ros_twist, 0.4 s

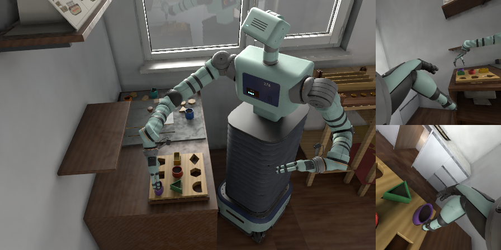R 656 -150 108, -2 0 -100, 70 71 -1, 70, tips 13 -2 105, 20 80 105, 5 80 105. L 309 248 163, 27 -74 -62, -84 14 -53, 81, tips 13 10 103, 18 -89 104, 3 -90 105. Base. Camera 1075 487 1005, -55 -55 -63, -68 73 -6

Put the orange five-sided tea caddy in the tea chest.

right_twist: {linear: {x: 0.001, y: 0.002, z: 0.047}, angular: {x: 0.01, y: -0.02, z: 0.00}}
right_gripper: {position: 0.057}
right_thumb: {thumb_x: 0.000, thumb_y: 0.012, thumb_z: 0.000}
right_index: {index_x: 0.000, index_y: -0.006, index_z: 0.000}
right_middle: {middle_x: -0.002, middle_y: -0.005, middle_z: 0.000}
left_twist: {linear: {x: 0.000, y: 0.000, z: 0.000}, angular: {x: 0.00, y: 0.00, z: 0.00}}
left_gripper: {position: 0.081}
left_thumb: {thumb_x: 0.000, thumb_y: 0.000, thumb_z: 0.000}
left_index: {index_x: 0.000, index_y: 0.000, index_z: 0.000}
left_middle: {middle_x: 0.000, middle_y: 0.000, middle_z: 0.000}
cmd_vel: {linear: {x: 0.000, y: 0.000}, angular: {z: 0.000}}
